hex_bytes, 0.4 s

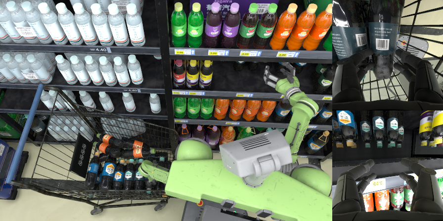R 433 1082 765, -22 25 94, -97 0 -22, 59, tips 18 -38 147, 18 38 146, -18 37 147, -18 -37 147. L -129 1807 456, 25 97 -2, 97 -25 -2, 48, tips 18 25 145, 18 -39 145, -18 -42 146, -18 23 145. Base. Camera 2432, -5 88 47, 100 5 0

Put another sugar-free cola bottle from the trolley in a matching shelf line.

80080B81880080080087080080080080080080080080080080080080080D83A5EE7F07F180BAE98007EA80580082080780081B8018007E1806800800800
